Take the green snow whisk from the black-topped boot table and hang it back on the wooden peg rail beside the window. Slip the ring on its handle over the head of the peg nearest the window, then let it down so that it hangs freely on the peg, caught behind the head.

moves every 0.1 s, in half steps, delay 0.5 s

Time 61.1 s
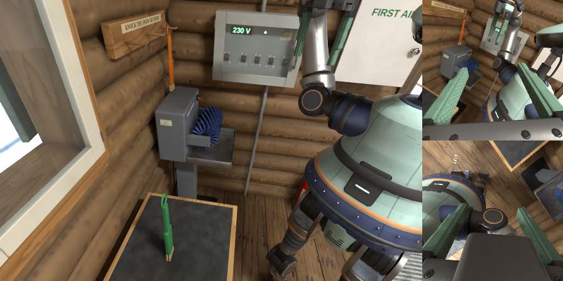C535 R565534390499600499441500580080e579509450 L580527302480506598588457520080e629584250

hold
R492504502498500502500
R479512505493500506500e471518519
R461524507488500511500e458532534
R443536509483500516500
R430544509478502519500
R426548506474504520500e475564555
R419552504472504521500e471574555
R418554502472506521500
R418558498471510519500
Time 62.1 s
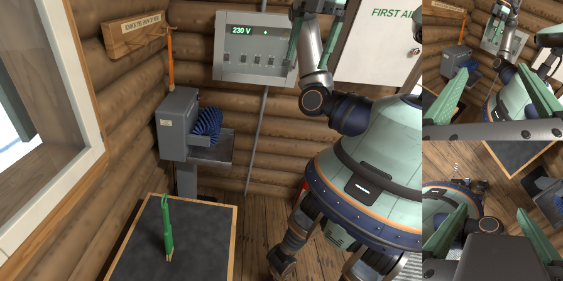C535 R558537391493600493441502580080e575513454 L580527302480506598588457520080e629584250

R419562493471512519500
R426558490477512515500
R436554488481512515500e422618491
R442552486484512512500e408632465
R438558479484516512500e409640442
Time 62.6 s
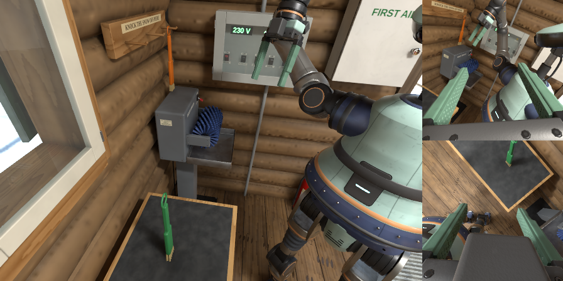C535 R535553392473590467444514582080e562537471 L580527302480506598588457521080e629584250

R431568474486522511500e444626449
R430576470488526513500e486586474
R436576471494528511500e508542498
R449562472498524511500e510502510
R464544477500516508500e512468516
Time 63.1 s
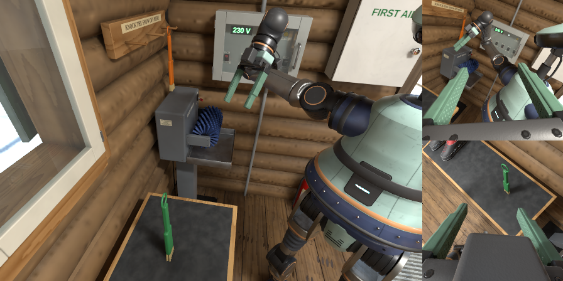C535 R517569388458579455452523585080e540572465 L580527302480506598588457521080e629584250

R473536479501514506500e516424527
R476534483503514505500
R476534485503514505500e527342510
R476538483505516503500e511344477
R478538476505516503500
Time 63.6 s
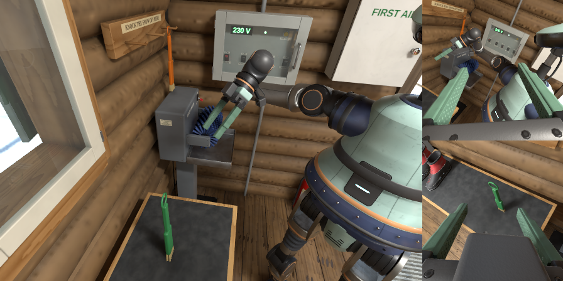C535 R501586380442572461469524592080e539581464 L580527302480506598588457520080e629584250

R477538472505514505500
R476540473507516505500
R472550465510522506500
R470558455512526508500
R470564449514526507500e436498348
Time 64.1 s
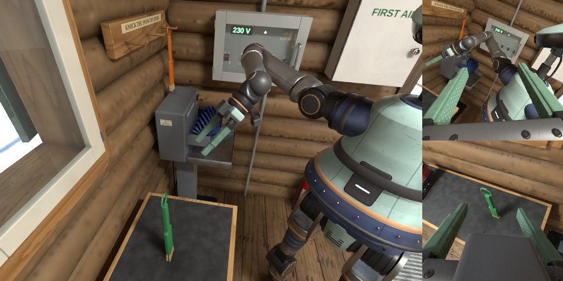C535 R495596375434570473482519596080e542545461 L580527302480506598588457520080e629584250

R475562450514526507500e438540366
R480556455514524507500e452550384
R486544462511518506500e468550411
R492530471509512504500e478546446
R495518485504508501500e486536472
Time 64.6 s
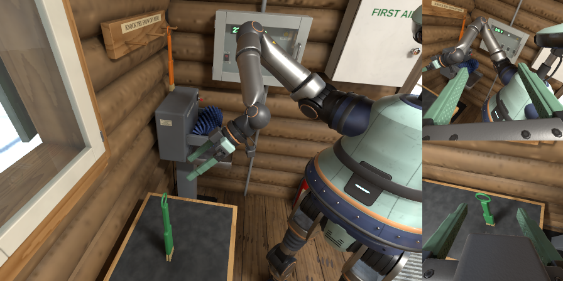C535 R487609364426567494501509600080e529531428 L580527302480506598588457521080e629584250

R497510495e492522492
hold
R500500500500500502500
hold
R500500500500500500500
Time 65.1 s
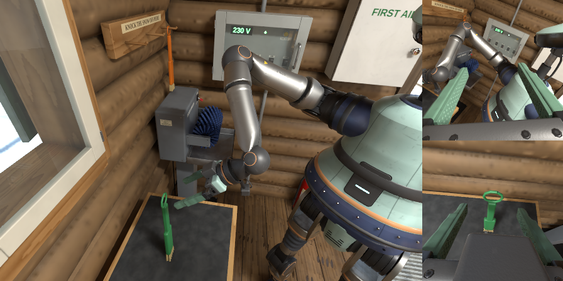C535 R484620355424564513517500599080e520544407 L580527302480506598588457521080e629584250

R500502500
R500510500e500508500 L500510500e500510500
R500526500e500524500 L500526500e500526500
R500540500e500538500 L500542500e502540500
R500548500e500544498 L500548500e502548500
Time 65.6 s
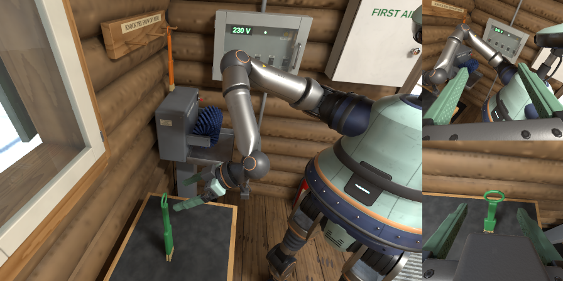C535 R484621354424563513517500598080e520545406 L580527302480506598588457520080e629584250

R500550500e499546496 L500550500e502548500
R500544500e500544498 L500544500e500542500
R500538500e500540502 L500538500e498538500
R500528500e501536506 L500528500e494532499
R500514500 L500514500
R500502500
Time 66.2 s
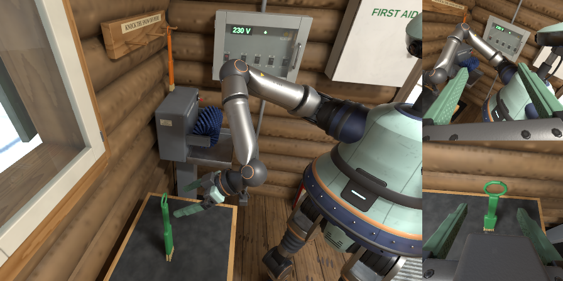C535 R484630354424563513517500599080e519555406 L580537302480506598588457521080e630594250

hold
hold
hold
R490506502
R479510505500500500497
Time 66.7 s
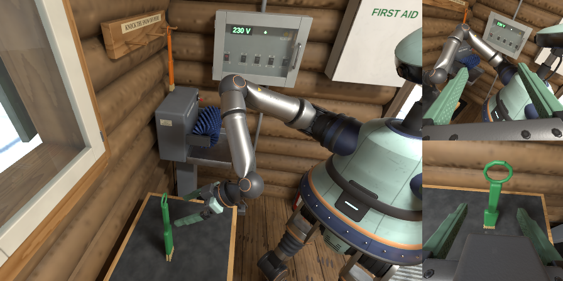C535 R484638354424563513517500598080e520562406 L580544302480506598588457520080e629601250

R461518509
R451522511500500500487
R447524512
R453522510500498500486
R463518508
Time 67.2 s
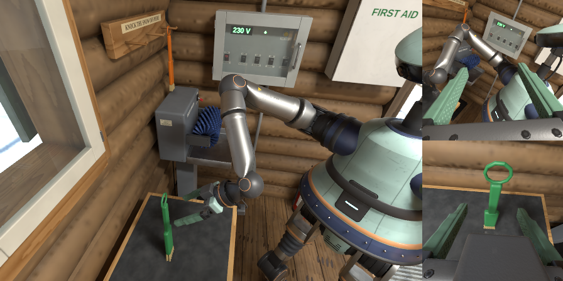C535 R482638355424563513517500599080e519562407 L580544302480506598588457520080e629601250

R471512506500500500491
R479510505
R484508503e501498496
R490504502
hold
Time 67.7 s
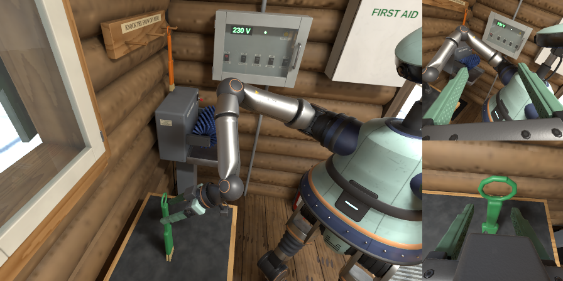C535 R471643357424563513517500599056e518565408 L580544302480506598588457521080e629601250

hold
R502500500500500500460
R502500500500500500460
R500500500500500500460
R500500500500500500464
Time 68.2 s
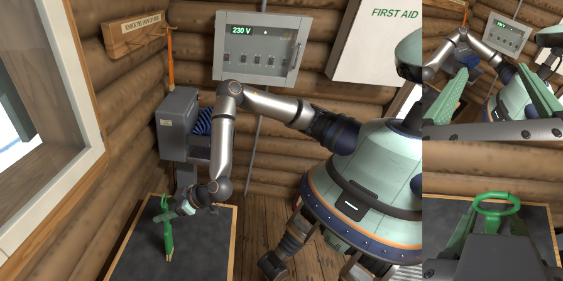C535 R465646358424563513517500599047e518566408 L580544302480506598588457521080e629601250

hold
hold
hold
hold
R500486500
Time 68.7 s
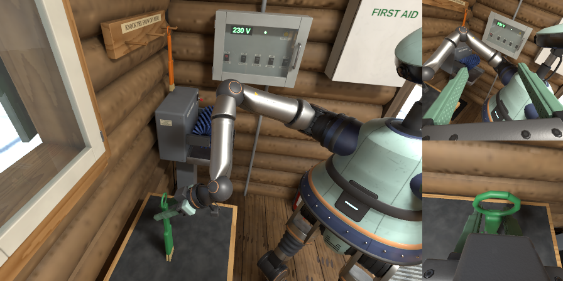C535 R465646358424563513517500599027e518566408 L580544302480506598588457520080e629601250

R498470500
R497448505
R495430513
R492416526e517464549
R488410538e520468561
R483414551500502500500e521474569
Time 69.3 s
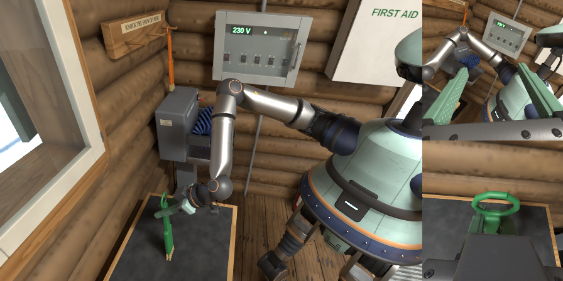C535 R465643358424563513517500599022e519564409 L580544302480506598588457520080e629601250

R479420562
R477426571
R477430571
R478432575
R480430576e528512570
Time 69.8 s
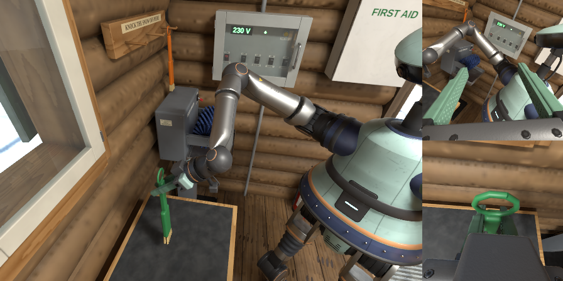C535 R462621366424564513517500599022e523556423 L580544302480506598588457520080e629601250

R484434575500502500500e526520562
R482432578
R485436579500502502500
R489438580500502502500
R491440582
